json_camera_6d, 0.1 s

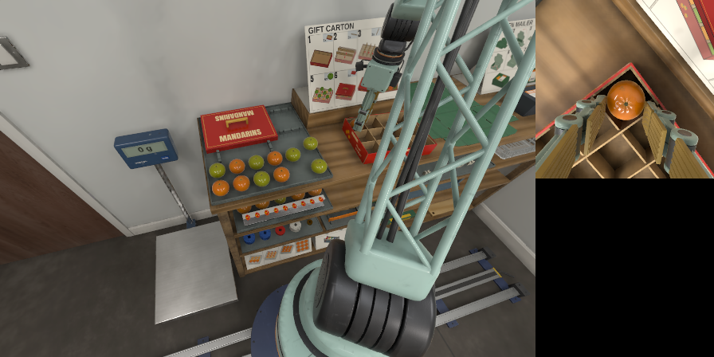R 373 -228 901, 0 61 79, 56 -66 51, 53. Camera 640, 0 -61 -79
{"arm": {"position": [0.373, -0.228, 0.901], "rotation": [-0.827, -0.446, 0.342, 0.562, -0.655, 0.505], "gripper": 0.053}}

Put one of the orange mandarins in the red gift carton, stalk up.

{"arm": {"position": [0.373, -0.229, 0.902], "rotation": [-0.827, -0.446, 0.342, 0.562, -0.655, 0.506], "gripper": 0.066}}
